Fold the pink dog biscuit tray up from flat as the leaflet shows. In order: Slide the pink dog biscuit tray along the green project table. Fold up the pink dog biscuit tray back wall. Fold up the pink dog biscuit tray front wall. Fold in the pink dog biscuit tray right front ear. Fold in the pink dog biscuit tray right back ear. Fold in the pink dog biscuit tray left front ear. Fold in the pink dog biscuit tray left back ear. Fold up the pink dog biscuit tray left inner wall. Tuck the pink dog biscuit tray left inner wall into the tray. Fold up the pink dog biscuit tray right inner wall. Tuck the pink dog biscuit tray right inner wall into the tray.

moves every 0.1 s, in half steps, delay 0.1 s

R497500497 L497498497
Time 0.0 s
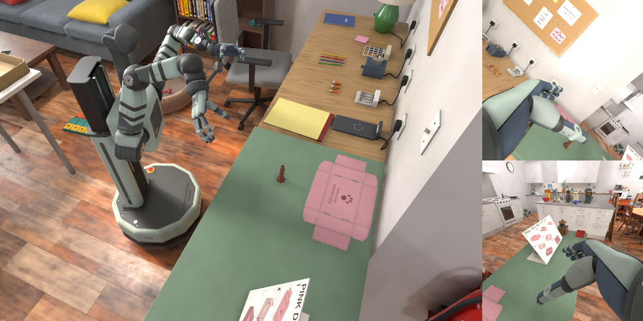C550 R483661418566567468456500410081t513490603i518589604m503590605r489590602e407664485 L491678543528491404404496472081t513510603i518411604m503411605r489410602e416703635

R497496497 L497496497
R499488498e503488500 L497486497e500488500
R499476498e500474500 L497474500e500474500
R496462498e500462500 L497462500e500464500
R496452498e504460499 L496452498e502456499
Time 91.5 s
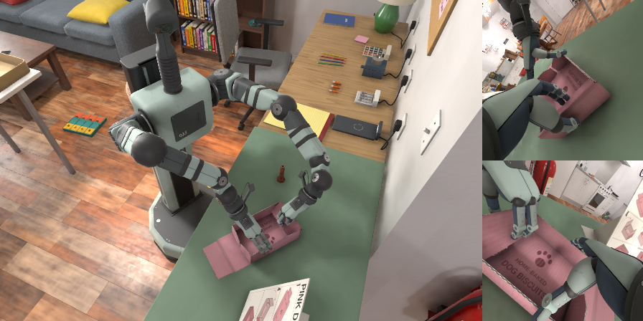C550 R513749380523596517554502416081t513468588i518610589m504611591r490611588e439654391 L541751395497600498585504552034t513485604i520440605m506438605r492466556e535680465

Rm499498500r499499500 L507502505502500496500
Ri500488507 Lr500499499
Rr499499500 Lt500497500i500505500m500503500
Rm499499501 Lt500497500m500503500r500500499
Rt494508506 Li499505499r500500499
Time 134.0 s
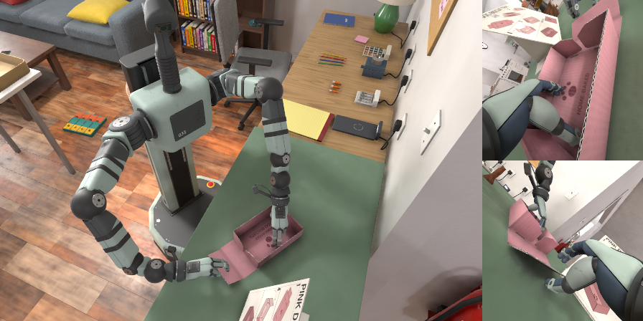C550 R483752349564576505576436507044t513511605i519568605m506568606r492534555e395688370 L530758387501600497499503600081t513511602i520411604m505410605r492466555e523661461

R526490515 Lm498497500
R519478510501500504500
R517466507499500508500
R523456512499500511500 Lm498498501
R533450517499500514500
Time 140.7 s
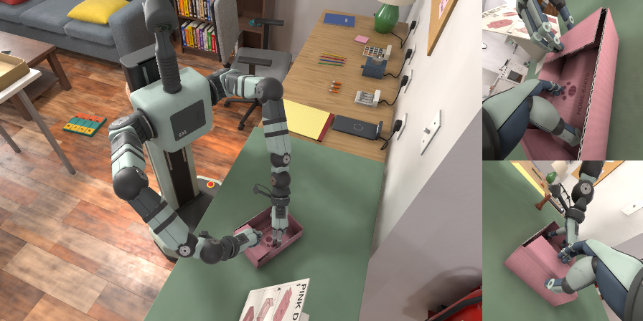C550 R506746368518598513580478556041t513512605i520566605m506566605r492534555e428671377 L530758387501600497499503600081t513511602i520411604m505410605r492466555e523661461

R494526490483500526500t500511500i500489500m500490500
R491516487484500522500t500511500i500489500m500501500
R491510489487500516500t500504499i499499499m500498499
R492508491494500511500t500501499r500500499
R496506493t500505499i499494499m500492499r500500498
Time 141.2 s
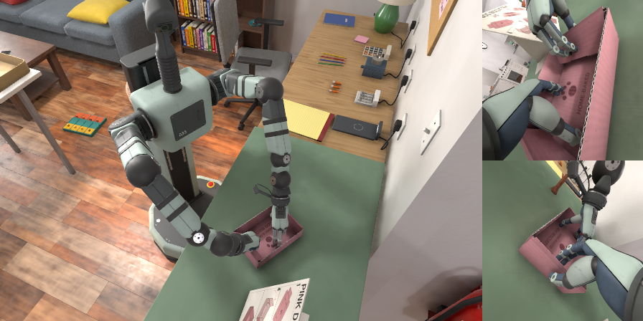C550 R504750366501600500582499557025t513523604i520560605m506561605r492534555e435666382 L530758387501600497499503600081t513511602i520411604m506410605r492466555e523661461

R498504494t500505499 Lt503495501
hold
Rt500503499m499495499r500500499
Ri499495499
Rt500501500
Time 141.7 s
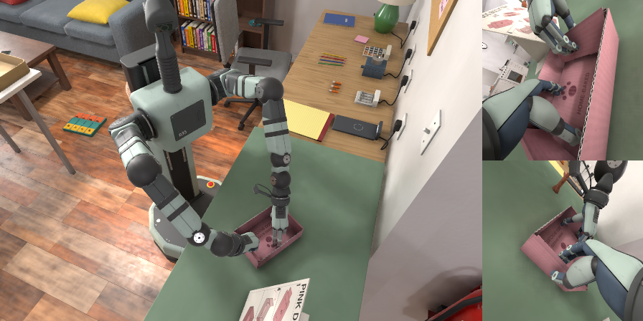C550 R503750365500600500582500557015t513528603i520556606m505556605r492534553e435666382 L530758387501600497499503600081t513511602i520411604m506410605r492466555e523661461

Rm500496499
hold
hold
hold
Lm497499501
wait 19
Lm496499501
hold
hold
hold
Lm497499502
hold
hold
hold
hold
hold
hold
hold
hold
hold
hold
Lm497499501
hold
hold
hold
hold
hold
hold
hold
hold
R499504496
R499506496 Lm498500501
R499506496
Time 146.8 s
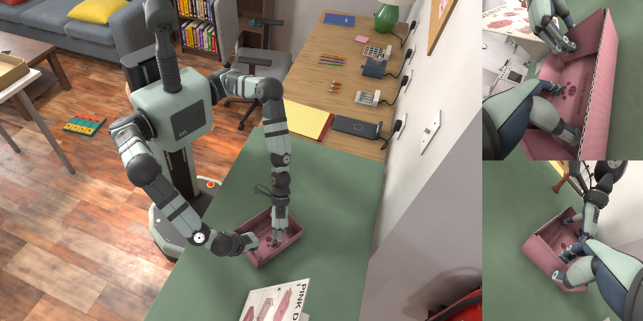C550 R503750365500600500582500557015t513529603i520556606m505556605r492534553e435667382 L530758387501600497499503600081t513511602i520411604m505410605r492466555e523661461

hold
hold
R499506496
hold
R499506496 Lm498500502
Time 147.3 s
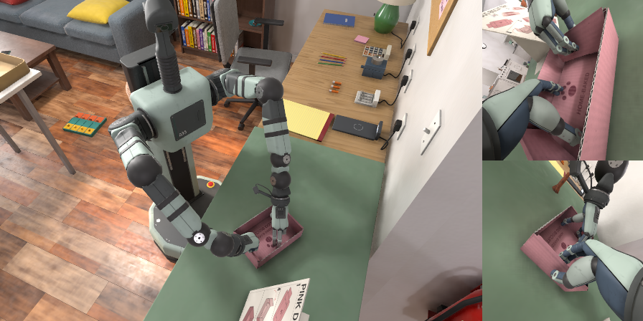C550 R504751365500600500582500557014t513529603i519555606m505556605r492534553e435667382 L530758387501600497499503600081t513511602i520411604m505410605r492466555e523661461

R499508496t500501500
Rt500502499m500496498r500500499
Rt501505498i500494498m500494498
Rt501506498i500493498
Rm500494498
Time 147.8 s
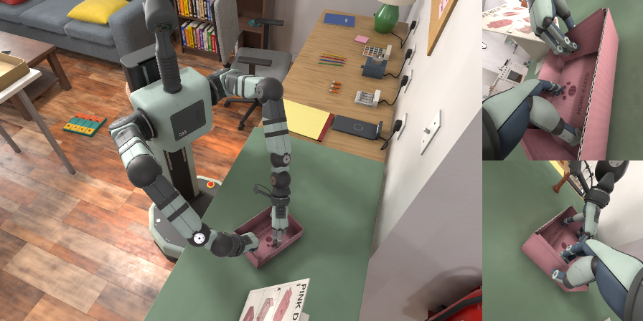C550 R504751365500600500582500557011t513531602i520554605m506554604r492534552e435667382 L530758387501600497499503600081t513511602i520411604m505410605r492466555e523661461

Rt500506498i499493498m499494498r500501499
Rt501507498m499493498 Lm497500502
Rt501508498i499493498
Rt501509497i499492498m500493498r500500499
Rt501511496i499491497m500492497
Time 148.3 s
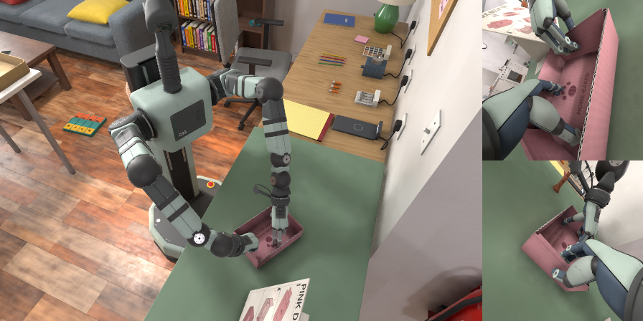C550 R503751365500600500582500557008t513532602i520552605m505553605r492535551e435667382 L530758387501600497499503600081t513511602i520411604m505410605r492466555e523661461

Rt501512496m500491497
Rt501512495i498490497m499491496r500500499
R500504497t501513495i498490497m499490496
Rt502514494i498489497m499489496
Rt502515494
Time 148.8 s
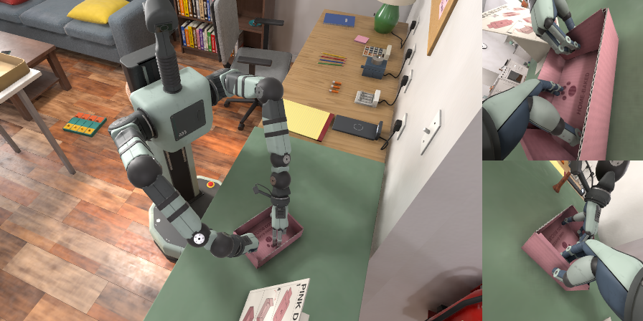C550 R503751365500600500582500557005t513533602i520550605m505551605r492535550e435667382 L530758387501600497499503600081t513511602i520411604m505410605r492466555e523661461

Rt502517493i498489496m500489495r500500499
Rt502518492i498488495m500488494
Rt503519491i498487495r500501499
Rt503520491m499487494
hold
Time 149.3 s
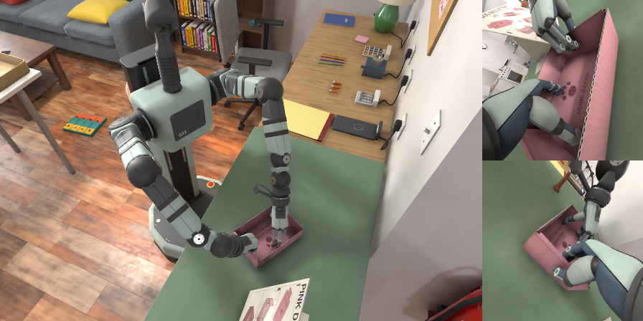C550 R503751365500600500582500557002t513534602i519549605m507549604r492536548e435667381 L530758387501600497499503600081t513511602i520411604m505410605r492466555e523661461

R502504499t503522489i498486494m498486493r500500499
R503506500 Lm498500502
Rt503523488i497486494m497486492
R501504502t503524487i497486494
hold
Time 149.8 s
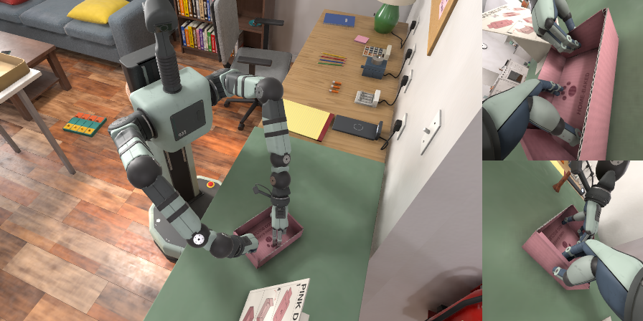C550 R503752365500600500582500557000t513535602i519548605m507548604r492536548e435667381 L530758387501600497499503600081t513511602i520411604m505410605r492466555e523661461

R503504500
Rt503520490i498488495m498488493r499501499
R503510500t503515494i498491497m498490495
R503514500t502510496i498493497m498492496
R501520502t501508497i498495498m497494497
R500524500t501506498i499496499m498495498
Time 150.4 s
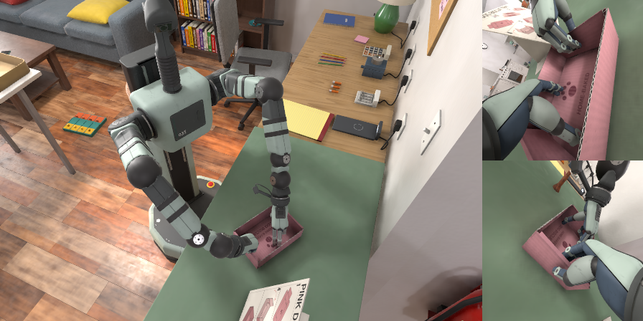C550 R503752365501600500582499557001t513533603i519547604m506547604r491537546e435668381 L530758387501600497499503600081t513511602i520411604m505410605r492466555e523661461

R500528500t501505499i500498500m499497499
R499532498t501505499i500499500m500498500
R499534498t500505499i500498499
R497534497i500499499
Rt500506498m500500499 Lm498501501
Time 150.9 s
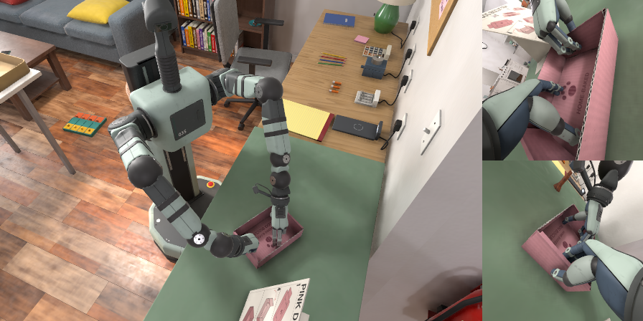C550 R504753365502600499582499558003t513530604i519546604m505546604r491536545e436668381 L530758387501600497499503600081t513510602i520411604m505409606r492466555e523661461

Rt500506498
R495530497504502505500
Rt500505498r500500503 Lm498502501
hold
hold
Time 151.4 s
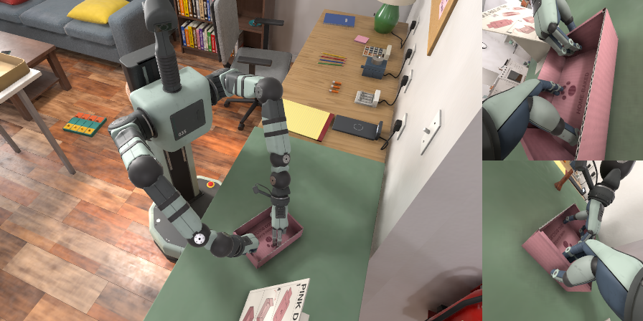C550 R504753365502600498582499557004t513530604i520546604m505547603r491536545e436668382 L530758387501600497499503600081t513510602i520411604m505409605r492466555e523661461

Rm500500501
Rt500505499
Lm498503502
Rr500500502
R495522497t500502499
R495510497t500500499r500500501
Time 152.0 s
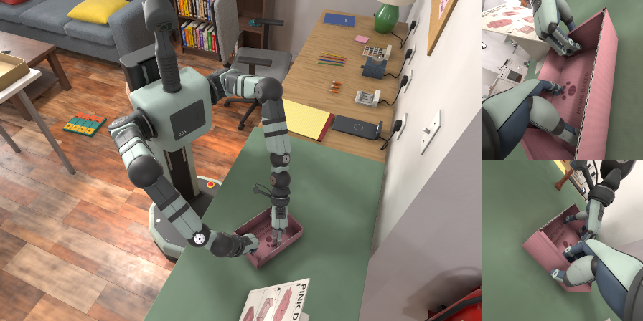C550 R504753365502600498582500557004t513529604i520546604m505547604r491536545e436668382 L530758387501600497499503600081t513510602i520411604m505409605r492466555e523661461

R495500497t500499500i500501500m500501500r500500501
R497496497t500499500i500501500r500500499 Lm498503502
R497494497t500498501i500501500m500501500r500500499 Lm498503502
R500494497t500498500i500501500m500502500
R500490497t500494500i500506500m500506499r500499501
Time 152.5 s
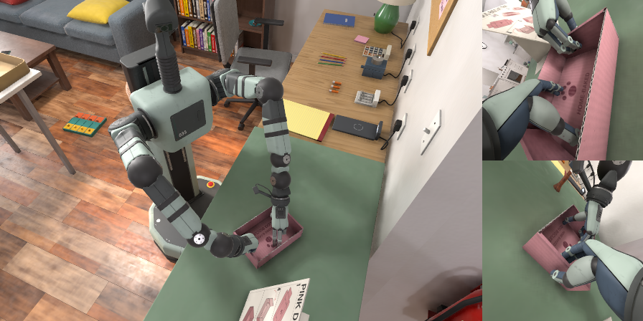C550 R503752365500600500582500557009t513528604i520549605m505549605r491536545e435667382 L530758386501600497499503600081t513511602i520411604m505410605r492466555e523661461

R502482499t500491500i500512500m500512500r501498505
R502466499t500488500i500515500m500513500r501498508 L499516508
R502446499t500487501i500514501m500513501 L499486508
R498440501502506496500t500487501i500512501m500512501r500499505 L500446506
R494444505502512487500t500487500i500511500m500512500r500500503 L498408504t498501501m499502501
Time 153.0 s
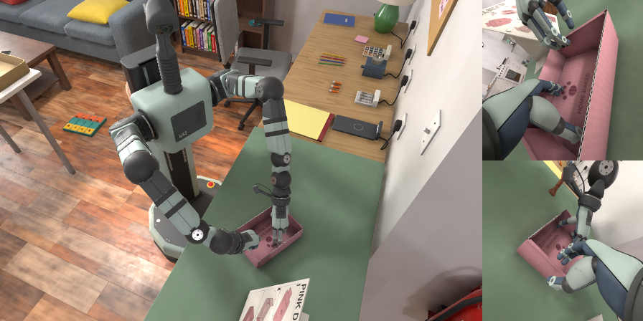C550 R504742364501600501583499555042t513512605i520567605m505567605r492534553e432660383 L531754387500600500499500600081t516507603i520411604m504412607r492466555e522657463

R490454506504516480500t500487500i500511500m500512500r500500503 L498402510496500501500t497503501m501499499
R490466503506520476500t500488500i500511500m500511500e449488486 L502416514487502500500m502498498
R493476504505522475500t500488499i500509500m500511500e446494483 L512440516480504501500t498502499
R494480502505522475500t500489499i500508500m500511500e449496486 L518460518471506504500
R494480502506522474500i500506500m500509500e454500490 L521468524466506503500m500499500
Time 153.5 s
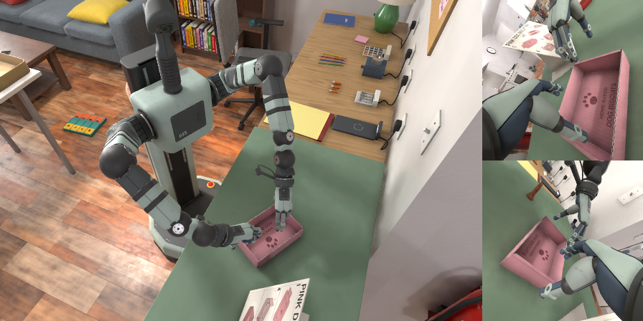C550 R502732365523597503589478539078t513494604i520583605m505584605r492534556e418654381 L532734389499599485501515599081t513510603i520411604m505411605r492466555e524645475

R493478504506524474500i500506499e454502490 L521468527463506503500t500501500
R491478505506524474500 L521468527463508503500
R491478505506524474500 L519470526463508503500e555526555
R491480502506524474500 L519472526463506503500e553534552
R493480504505522475500 L520472523466506503500e548536546
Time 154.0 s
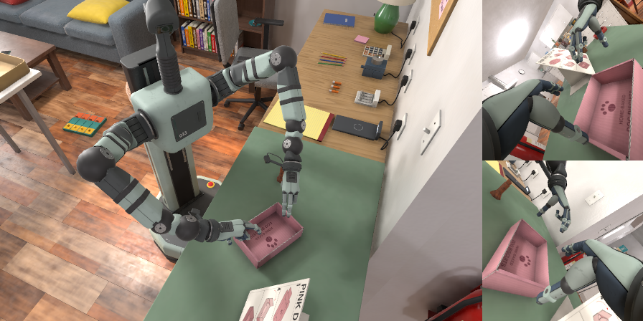C550 R501726365546589501587454517081t513489603i520589604m505590605r492534556e405655379 L538725395495588453506547588081t513511603i520411604m505410605r492466555e537649490

R493478504506522474500 L520472523466508503500e544540542
R493478504506522474500 L518472524464508502500
R493480504506522474500 L517478523469506503500
R494480505505522475500 L513482515476504502500
R494482505504520478500 L508488509486502502500
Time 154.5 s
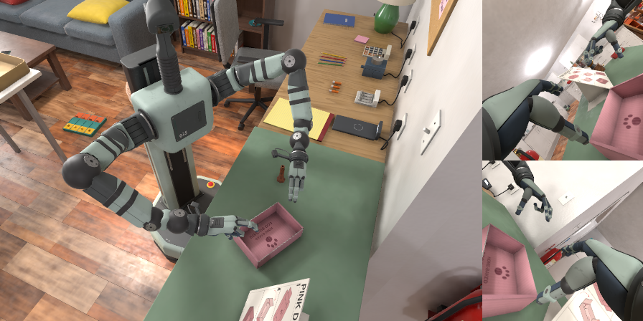C550 R500720366566575493575434497081t513489603i520589604m505590605r492534556e396660377 L542718399490571430510570571081t513511603i520411604m505410605r492466555e546659500

R495486504504514483500
R496492501502508490500
R497496503500504494500
hold
hold
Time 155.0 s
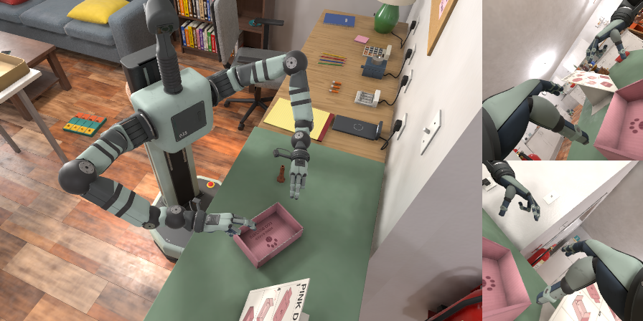C550 R499718366571569489569428490081t513489603i520589604m505590605r492534556e394663375 L543718400490570429510572569081t513511603i520411604m505410605r492466555e547659501

hold
hold
hold
R495498504
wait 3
R500498503
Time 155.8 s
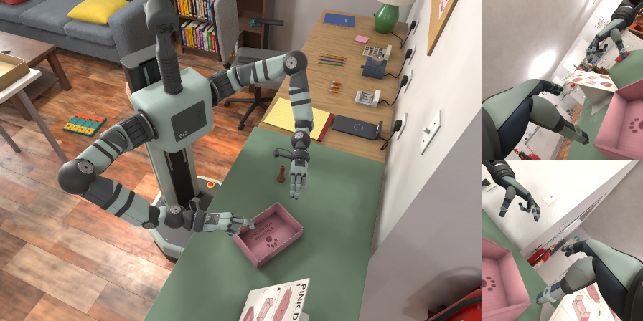C550 R499718366571569490569428490081t513489603i520589604m505590605r492534556e393663376 L543718400490570429510572569081t513511603i520411604m505410605r492466555e547659501

hold
hold
hold
hold
hold
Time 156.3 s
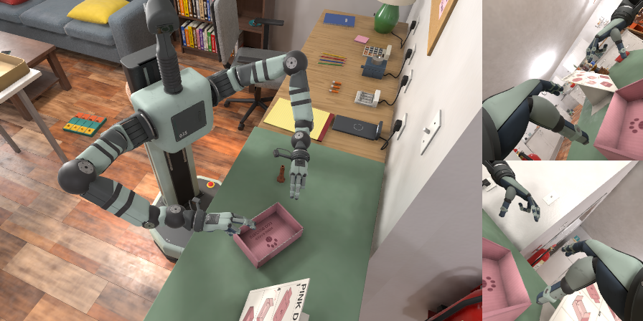C550 R499718366571569490569428490081t513489603i520589604m505590605r492534556e393663376 L543718400490570429510572569081t513511603i520411604m505410605r492466555e547659501

hold
hold
hold
hold
hold
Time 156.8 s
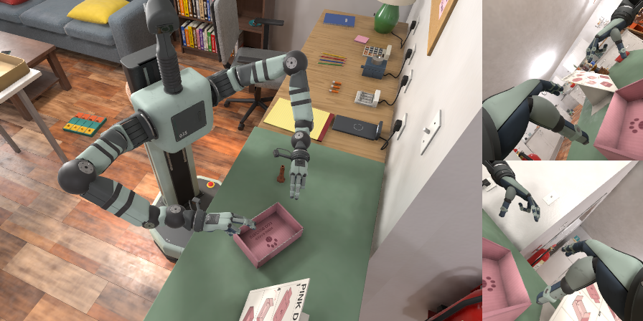C550 R499718366571569490569428490081t513489603i520589604m505590605r492534556e393663376 L543718400490570429510572569081t513511603i520411604m505410605r492466555e547659501

done
